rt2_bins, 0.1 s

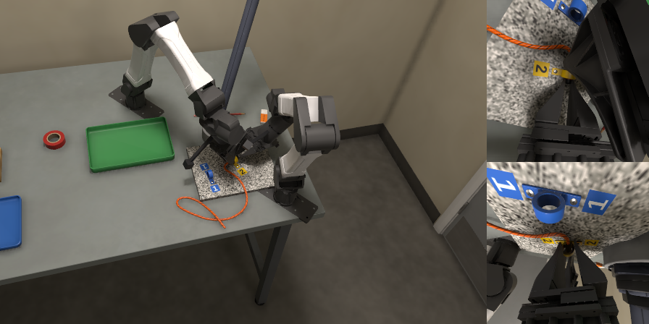R 80 102 882, -43 28 -86, -20 -96 -21, 22. L 45 116 886, 32 -39 -86, -26 -91 31, 11. Camera 819 570 1976, -55 -31 -78, -58 81 9

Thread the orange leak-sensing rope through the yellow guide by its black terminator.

0 131 127 130 127 128 128 171 124 129 128 129 126 125 232
